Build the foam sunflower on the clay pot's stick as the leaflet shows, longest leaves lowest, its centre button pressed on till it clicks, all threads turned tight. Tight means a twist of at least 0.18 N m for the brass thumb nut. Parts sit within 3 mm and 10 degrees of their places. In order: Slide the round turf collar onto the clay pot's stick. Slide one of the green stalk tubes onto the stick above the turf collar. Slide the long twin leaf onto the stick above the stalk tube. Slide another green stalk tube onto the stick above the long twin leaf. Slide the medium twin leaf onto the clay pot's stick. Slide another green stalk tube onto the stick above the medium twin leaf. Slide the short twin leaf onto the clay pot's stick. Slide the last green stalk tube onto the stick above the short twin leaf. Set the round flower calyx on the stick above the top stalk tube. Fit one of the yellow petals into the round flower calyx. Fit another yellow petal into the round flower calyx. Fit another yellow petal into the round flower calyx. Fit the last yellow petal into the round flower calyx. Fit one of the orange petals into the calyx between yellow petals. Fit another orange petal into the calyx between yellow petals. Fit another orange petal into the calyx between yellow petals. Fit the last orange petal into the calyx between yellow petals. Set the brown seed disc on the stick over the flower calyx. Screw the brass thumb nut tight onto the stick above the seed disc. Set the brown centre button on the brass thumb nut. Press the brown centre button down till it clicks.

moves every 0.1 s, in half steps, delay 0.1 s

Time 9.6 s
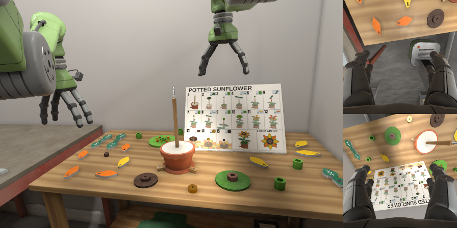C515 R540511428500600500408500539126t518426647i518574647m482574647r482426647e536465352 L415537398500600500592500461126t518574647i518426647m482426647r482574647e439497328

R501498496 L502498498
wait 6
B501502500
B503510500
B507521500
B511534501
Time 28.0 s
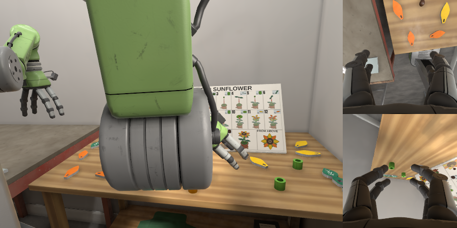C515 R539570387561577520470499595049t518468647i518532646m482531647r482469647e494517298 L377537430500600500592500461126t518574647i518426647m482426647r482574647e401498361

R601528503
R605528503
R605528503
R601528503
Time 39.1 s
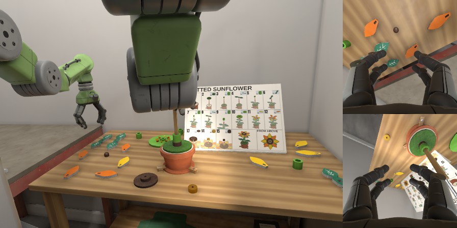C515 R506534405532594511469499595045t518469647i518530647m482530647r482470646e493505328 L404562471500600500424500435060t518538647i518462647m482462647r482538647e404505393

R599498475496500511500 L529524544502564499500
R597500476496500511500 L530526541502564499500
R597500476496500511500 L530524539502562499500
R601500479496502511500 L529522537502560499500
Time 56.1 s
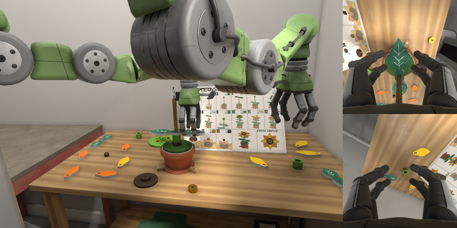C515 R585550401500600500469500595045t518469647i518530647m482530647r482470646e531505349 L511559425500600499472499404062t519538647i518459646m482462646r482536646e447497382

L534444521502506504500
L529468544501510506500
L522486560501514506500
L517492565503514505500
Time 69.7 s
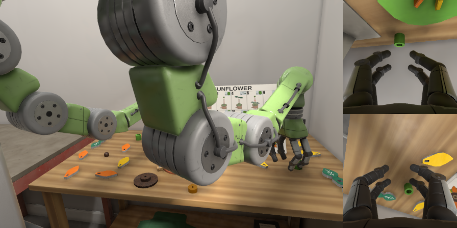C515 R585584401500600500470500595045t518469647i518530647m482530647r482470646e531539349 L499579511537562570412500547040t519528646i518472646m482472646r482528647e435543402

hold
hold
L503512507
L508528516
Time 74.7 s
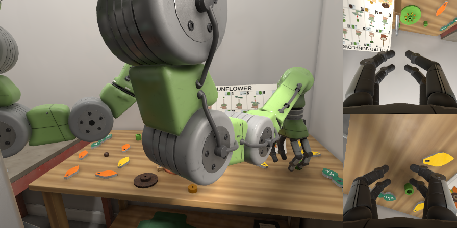C515 R585585401500600500470500595045t518469647i518530647m482530647r482470646e531539349 L496511437500561579400500499021t519519646i518482647m482481647r482518647e447529369

L501514484
hold
hold
hold
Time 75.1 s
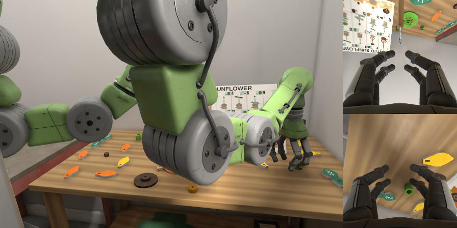C515 R585585401500600500470500595045t518469647i518530647m482530647r482470646e531539349 L497512432497562579400500496021t519519646i518482647m482481647r482518647e447529366

L493504519500502500500t500503500i500497500m500497500r500503500
L489514543497506499500t500508500i500491500m500492500r500508500
Re501498502 L483524572494512501500t500511500i500488500m500489500r500512500e488520539
L480530594494518501500m500491500
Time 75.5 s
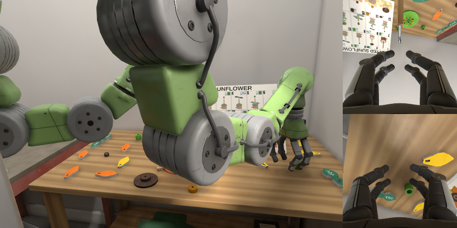C515 R585585401500600500470500595045t518469647i518530647m482530647r482470646e531539349 L496514436498562578400500498027t519522646i518479647m482479647r482521647e447529368

L476534609493520499500
L475536611493520499500
L476536613493522499500
L476536613494522501500
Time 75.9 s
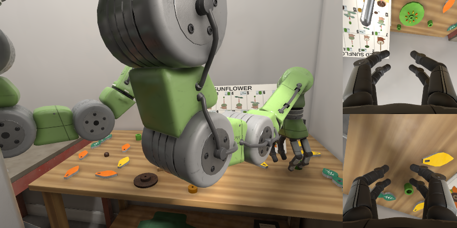C515 R585585401500600500470500595045t518469647i518530647m482530647r482470646e531539349 L493521457507567574401500510044t519530646i518469647m482470647r482531647e442533379

L476538613494520501500
R497498499 L479542610494520501500
L484548603494520501500
L491554593494518501500
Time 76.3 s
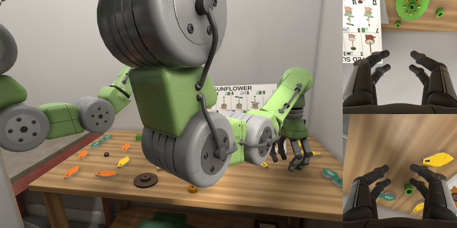C515 R585585401500600500470500595045t518469647i518530647m482530647r482470646e531539349 L489529480516571569403499524045t519530646i518469647m482470647r482531647e438532391

L498560580496516500500
L505568571497514499500
L512580563498514501500
L518592558498512501500
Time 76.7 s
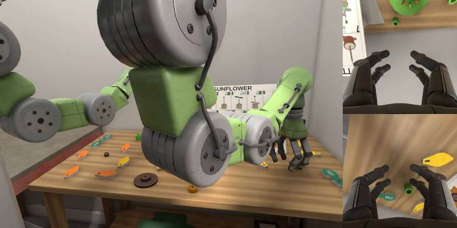C515 R585585401500600500470500595045t518469647i518530647m482530647r482470646e531539349 L489542498523574563406500535045t519530646i518469647m482470647r482531647e436531401

L528602549498512501500
L532606540498510501500
L534604530498508501500
L532596525499506498500
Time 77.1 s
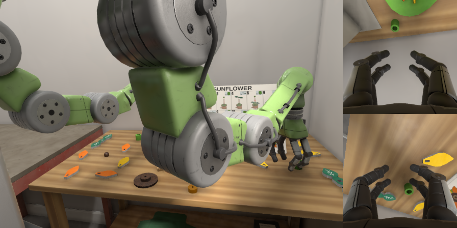C515 R585585401500600500470500595045t518469647i518530647m482530647r482470646e531539349 L494562509527576559409499542045t519530646i518469647m482470647r482531647e438531407

L526576518499506498500
L519552511
L509526505
L503510496500502500500
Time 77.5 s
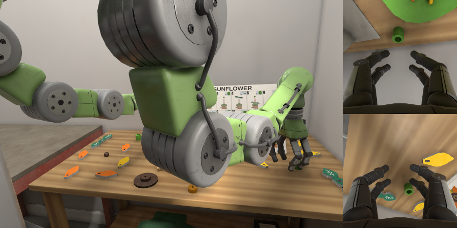C515 R585585401500600500470500595045t518469647i518530647m482530647r482470646e531539349 L500578514529577557411500545045t519530646i518469647m482470647r482531647e441529412

hold
hold
L499510498502500499500
L502526499
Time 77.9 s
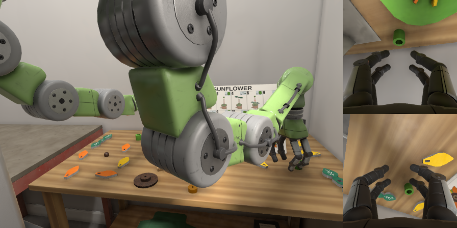C515 R585585401500600500470500595045t518469647i518530647m482530647r482470646e531539349 L500580513529577557411500546045t519530646i518469647m482470647r482531647e441529412

L503538496
L501540497
L498538496
L498528496
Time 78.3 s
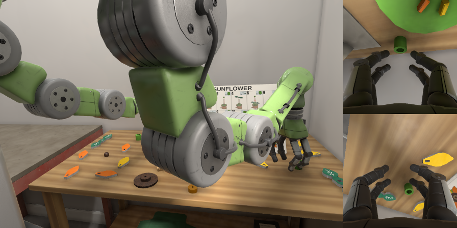C515 R585585401500600500470500595045t518469647i518530647m482530647r482470646e531539349 L501587513530577557411500546045t519530646i518469647m482470647r482531647e442530412

L498514496
L496504497
hold
hold
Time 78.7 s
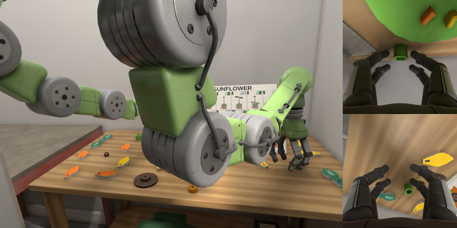C515 R585585401500600500470500595045t518469647i518530647m482530647r482470646e531539349 L501591513530576557411500546045t519530646i518469647m482470647r482531647e442530413

Lt500497500i500503500m500503500r500496500
Lt500492500i500509500m500509500r500491500
Lt500494500i500506499m500505499r500494499
Lt500496499i500507498m500507498r500493498
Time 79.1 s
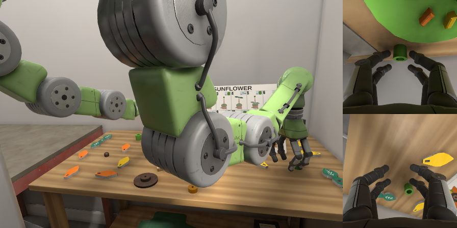C515 R585585401500600500470500595045t518469647i518530647m482530647r482470646e531539349 L501591513530576557411500546035t519525646i518474647m482475647r482526647e442530413

Lt500499500i500502500m500502500r500497500
Lt500496501i500504501m500504501r500496501
Lr500497501
Lt500499500i500501500m500501500r500499500
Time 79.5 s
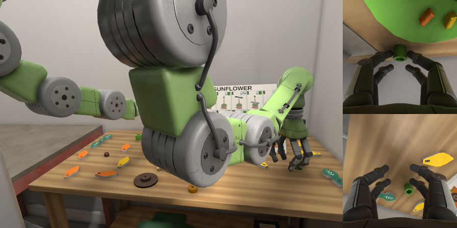C515 R585585401500600500470500595045t518469647i518530647m482530647r482470646e531539349 L501591513530576557411500546028t519522647i518478647m482479647r482521647e442530413

Lt500496498i500507498m500505498r500494498
Lt500492497i500513496m500511496r500489496
Lt500490496i500515494m500513495r500486494
Li500514495r500490496
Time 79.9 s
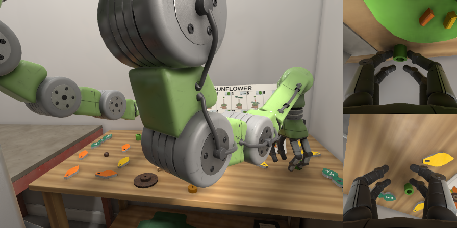C515 R585585401500600500470500595045t518469647i518530647m482530647r482470646e531539349 L501591513530576557411500546025t519521647i518480647m482486644r482513644e442530413

Lt500488496i500515495m500507498r500493498
hold
hold
Lm500502499
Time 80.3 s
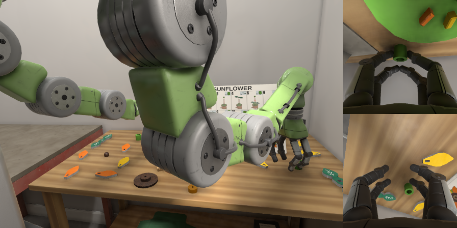C515 R585585401500600500470500595045t518469647i518530647m482530647r482470646e531539349 L501591513530576557411500546023t519520646i518480646m482493642r482506642e442530413

L498494496t500490497i500513496m500501500r500499500
L498476496t500491497i500512496m500499500r500501500
L496454497t500492498i500511497m500498501r500502501
L489428490500498500500t500493498i500509498m500497501r500503501
L482410480500496500500i500508498r500503501
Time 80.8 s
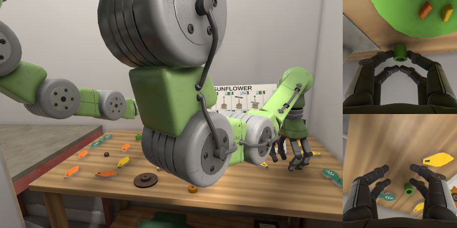C515 R585585401500600500470500595045t518469647i518530647m482530647r482470646e531539349 L501587513530576557411500546024t519520647i518480646m482492643r482507643e441530412

L472398469500492500500t500494498i500508498m500497501r500503501
L464394462500490500500t500495498i500507498m500497501r500503501
L461394454500490500500
L464398448498490501500t500494498i500508498m500499500r500501500
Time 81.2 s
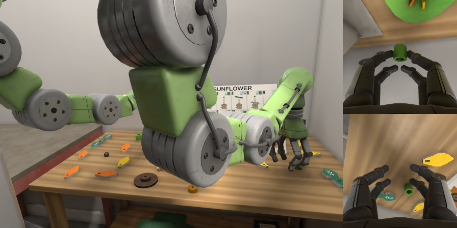C515 R585585401500600500470500595045t518469647i518530647m482530647r482470646e531539349 L496567508527576559409500542025t519521647i518480647m482489644r482510644e438533406

Re501498502 L471404443498490501500t500491497i500512496m500504499r500496499e497498479
L479412437498490501500t500489496i500515495m500507497r500493497
L488422428498490501500m500507497r500493497
L495428420498492501500m500504499r500496499
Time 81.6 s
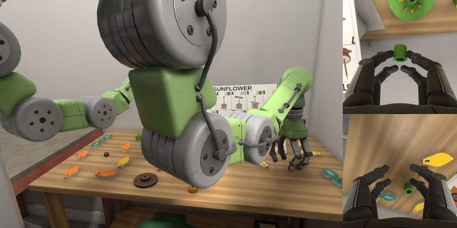C515 R585585401500600500470500595045t518469647i518530647m482530647r482470646e531539349 L490548496523576561407500536024t519520646i518480646m482491643r482508643e436533400

L504434410498494501500t500490497i500513496m500501500r500499500
L510436400498494501500t500491498i500512497m500500501r500500501
L515440396498492501500t500492498i500511497m500498501r500502501
L517442395498492501500t500494498i500509497m500496501r500504501
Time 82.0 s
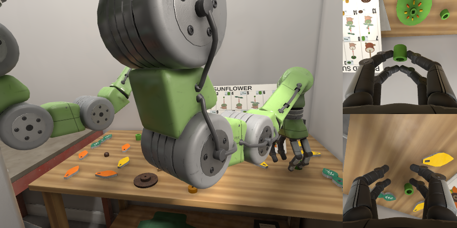C515 R585585401500600500470500595045t518469647i518530647m482530647r482470646e531539349 L491534478520576562405500531024t519520647i518480647m482492643r482507643e437532392

L518442392498494501500t500495498i500507498m500495501r500505501
L516442393498494501500t500496499i500505499m500495502r500505502
L516442393498494501500t500496499i500504499m500496502r500504502
L516444393498494501500t500494498i500506498m500499500r500501500
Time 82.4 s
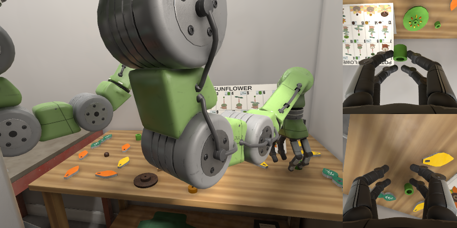C515 R585585401500600500470500595045t518469647i518530647m482530647r482470646e531539349 L494522457517576563404500527025t519521647i518480647m482488644r482511644e440528382

L516446397498494501500t500495498
L514454409498494501500t500496499i500505499m500499500r500501500
L509478436t500495499i500507498m500501500r500499500
L504504463498498501500t500491497i500512496m500505498r500495498
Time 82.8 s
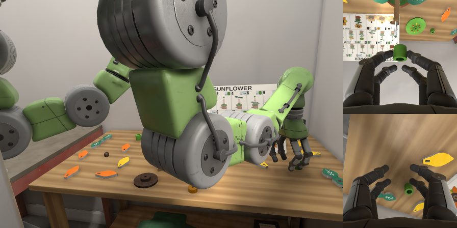C515 R585585401500600500470500595045t518469647i518530647m482530647r482470646e531539349 L497511437515576563403500523025t519520647i518479647m482487645r482513645e443521373

L501512484i500513496r500494498
Lt500493498i500510497m500502499r500498499
Lt500495498i500508498m500498501r500502501
Lt500496499i500507498m500496502r500504502
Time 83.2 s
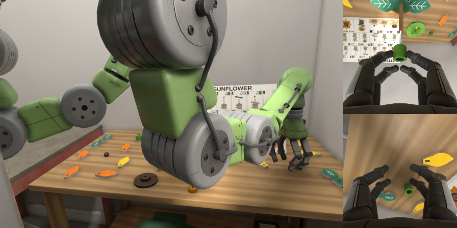C515 R585585401500600500470500595045t518469647i518530647m482530647r482470646e531539349 L498512432514576563402500522024t519520647i518480647m482491643r482508643e443521370

L496502497t500496499i500505499m500495502r500505502
L495518498t500496499
L493538499t500496499i500504499m500497501r500503501
L493552499
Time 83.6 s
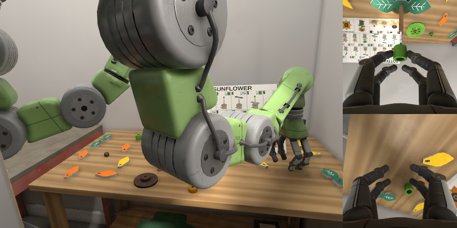C515 R585585401500600500470500595045t518469647i518530647m482530647r482470646e531539349 L498513432514576563402500522025t519521647i518479647m482486645r482513645e442522370

L496556500i500506499m500499500r500501500
L497546499m500501500r500499500
L497538499
L497550499i500506498
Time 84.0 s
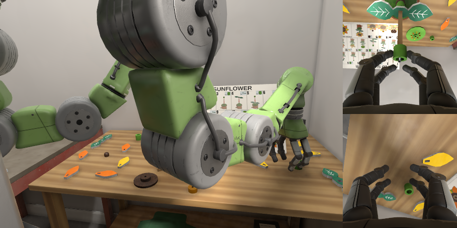C515 R585585401500600500470500595045t518469647i518530647m482530647r482470646e531539349 L498524432514576563402500522025t519521647i518479647m482485646r482514646e439529369

L497570499i500505498r500501500
L497584499i500504499m500499500
L497590499t500497499i500503499m500498500r500502500
L497590499
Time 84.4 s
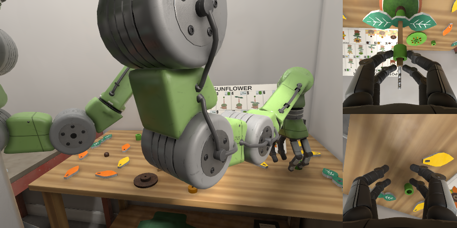C515 R585585401500600500470500595045t518469647i518530647m482530647r482470646e531539349 L498537432514576563402500522025t519521647i518480647m482486646r482514646e434537367

L497582499
L496560497t500495499i500506498m500502500r500498500
L496538497t500494498i500509497m500505499r500495499
L497516499t500493498i500510497m500506498r500494498
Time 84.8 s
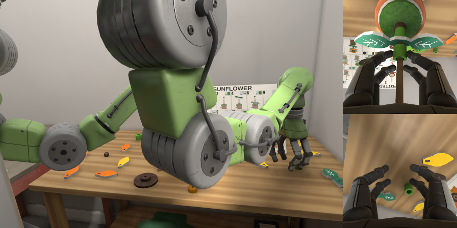C515 R585585401500600500470500595045t518469647i518530647m482530647r482470646e531539349 L498554432513576563402499521025t519520647i518479647m482484646r482515646e429545364

L497504499t500494498i500508498m500502499r500497499
Lt500496498i500506498m500499500r500501500
Lt500497499i500505499m500497501r500503501
Li500504499m500496501r500504501
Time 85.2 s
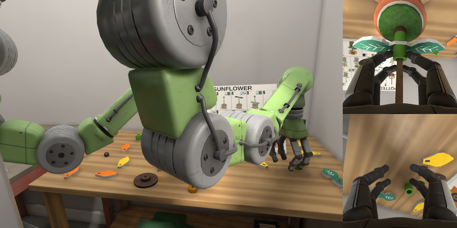C515 R585585401500600500470500595045t518469647i518530647m482530647r482470646e531539349 L498556432514576563402500522024t519520647i518480647m482488644r482511644e428546364

Lt500498500i500503500m500498501r500502501
Lt500499500i500501500m500501500r500499500
L497500499500498500500t500500499i500499500r500498499
Lt500501499m500501499r500499499
L498498501500500500500t500502500i500498500m500499500r500501500
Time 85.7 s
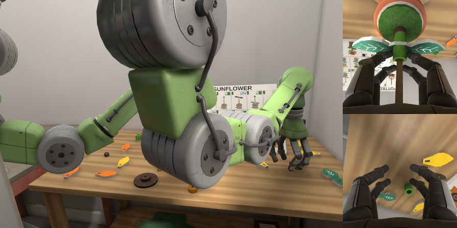C515 R585585401500600500470500595045t518469647i518530647m482530647r482470646e531539349 L498556432513577563402500521026t519521646i518478647m482487645r482512645e428546364

L497498499t500503500m500497499r500503500
L498496496t500506501i500495500m500491501r500509501
L495480485t500511500i500490499m500485501r500516501
L492462469t500514500i500485500m500480502r500521502
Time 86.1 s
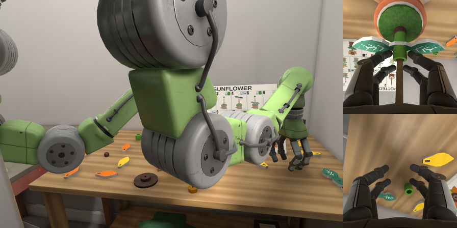C515 R585585401500600500470500595045t518469647i518530647m482530647r482470646e531539349 L498556432513577563402499521034t519526647i518475647m482482645r482517645e428546364

L488442451t500510500i500489500
L483430441i500494500m500490501r500510501
L473424442
L455432453498500501500m500498500r500502500
